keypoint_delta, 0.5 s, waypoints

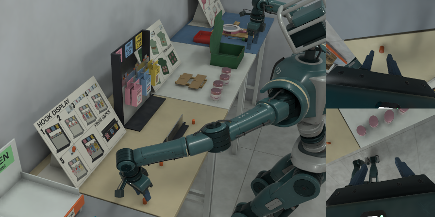R 446 750 1868, -5 100 3, 52 0 85, 79. L -64 1006 1070, 24 94 24, -72 1 70, 37. Base. Camera 1056, 0 52 86, 100 -1 0

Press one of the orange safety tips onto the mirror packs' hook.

L503533507522501478479501520
